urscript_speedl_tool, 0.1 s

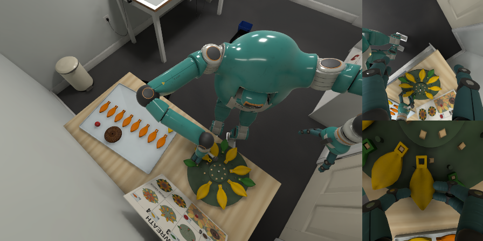R 69 905 222, 0 100 0, -65 0 -76, 40, tips 0 -30 129, 12 27 130, -12 27 130. L 476 652 173, 1 100 0, 13 0 -99, 126, tips 0 75 145, 12 -74 147, -12 -74 147. Base. Camera 1711, -4 90 43, 100 5 0

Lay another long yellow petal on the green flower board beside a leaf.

speedl(in_tool([-0.004, 0.029, 0.000, 0.02, -0.10, -0.09]), a=5) # right
rq_move(205) # right
set_thumb([0.000, 0.000, 0.000]) # right
set_index([0.000, 0.000, 0.000]) # right
set_middle([0.000, 0.000, 0.000]) # right
speedl(in_tool([0.000, 0.000, 0.000, 0.00, 0.00, 0.00]), a=5) # left
rq_move(0) # left
set_thumb([0.000, 0.000, 0.000]) # left
set_index([0.000, 0.000, 0.000]) # left
set_middle([0.000, 0.000, 0.000]) # left
set_base([0.000, 0.000, 0.00])
